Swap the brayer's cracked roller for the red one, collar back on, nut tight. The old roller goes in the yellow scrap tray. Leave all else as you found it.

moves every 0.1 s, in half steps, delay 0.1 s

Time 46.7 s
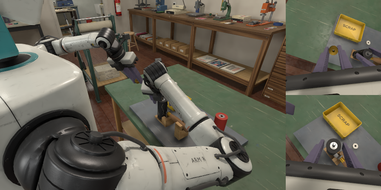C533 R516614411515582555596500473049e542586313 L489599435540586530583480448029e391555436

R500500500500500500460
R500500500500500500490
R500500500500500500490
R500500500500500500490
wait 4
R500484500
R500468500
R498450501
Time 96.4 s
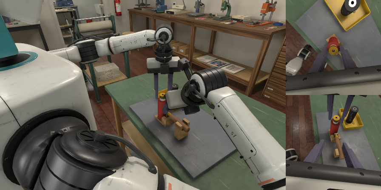C533 R523598378485575564597500523060e553572266 L516605409500600500599500510042e442552414

L500500500500496500500
L498500501500500500464
hold
hold
hold
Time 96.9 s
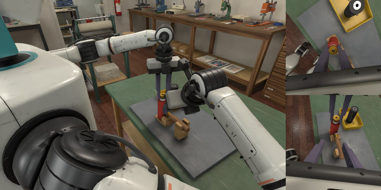C533 R523598378485575564597500523060e553572266 L516605409500600500599500515028e442552413

hold
L500500500500548500500
L500502500500598500500
L500502500500618500500
L500502500500618500500
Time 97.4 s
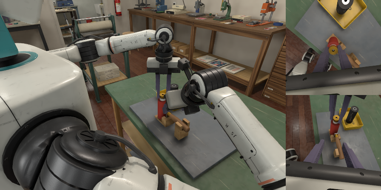C533 R523598378485575564597500523060e553572266 L516605409500600500598500479028e442552414

L500502500500618500500
L500502500500618500500
L501502502498618501500
L501502502500618500500
